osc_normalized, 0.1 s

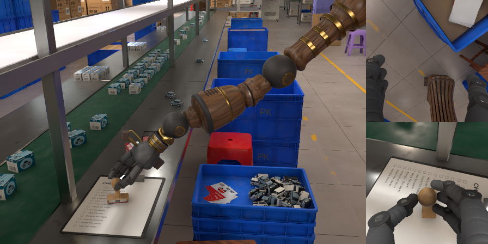R 766 -555 70, 67 -31 -67, -42 -91 0, 27, tips 0 -22 145, 23 15 146, 0 23 147, -23 15 146. L 699 237 236, 0 0 -100, 0 -100 0, 126, tips 0 76 145, 23 -74 147, 0 -74 147, -23 -74 147. Camera 1193 336 602, -56 -75 -34, -80 60 -2

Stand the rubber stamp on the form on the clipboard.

[0.000, 0.000, 0.000, 0.000, 0.000, 0.000, 0.52, 0.000, -0.008, 0.000, 0.000, 0.014, -0.001, 0.000, 0.007, 0.000, 0.000, 0.014, -0.001, 0.000, 0.000, 0.000, 0.000, 0.000, 0.000, -1.00, 0.000, 0.000, 0.000, 0.000, 0.000, 0.000, 0.000, 0.000, 0.000, 0.000, 0.000, 0.000]
